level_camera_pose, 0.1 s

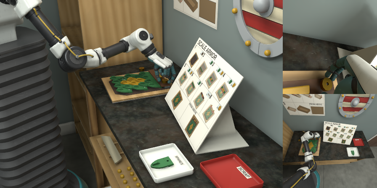R 74 698 1555, 0 100 1, 95 1 -30, 32, tips 14 23 124, 24 70 125, 6 70 125, -10 41 63, -22 40 57. Base. Camera 748, -2 44 90, 100 4 0
R519675639500600501595501470032t500500500i500500500m500500500r500500500l500500500 B500500500

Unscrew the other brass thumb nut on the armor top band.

R519674639500600500573500432031t499499500r500500501l501500501
